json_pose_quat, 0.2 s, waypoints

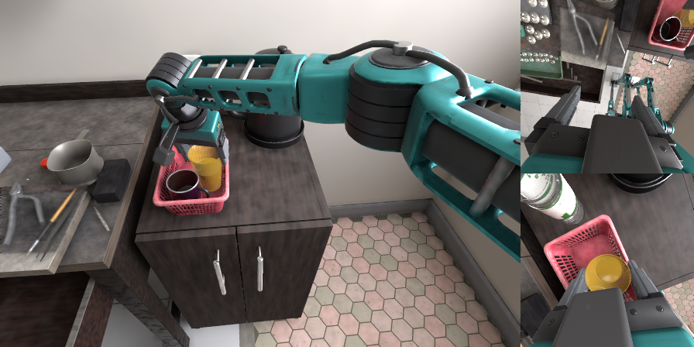R 561 70 101, 29 -7 -95, -26 -97 0, 73. L 344 299 301, 0 0 -100, 0 -100 0, 94. Camera 120 -7 486, 69 -6 -72, -9 -100 0
{"right": {"position": [0.561, 0.070, 0.101], "rotation": [0.019, 0.980, -0.128, 0.150], "gripper": 0.073}, "left": {"position": [0.344, 0.299, 0.301], "rotation": [0.000, -1.000, 0.000, 0.000], "gripper": 0.094}}

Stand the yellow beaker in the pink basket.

{"right": {"position": [0.561, 0.070, 0.100], "gripper": 0.088}}
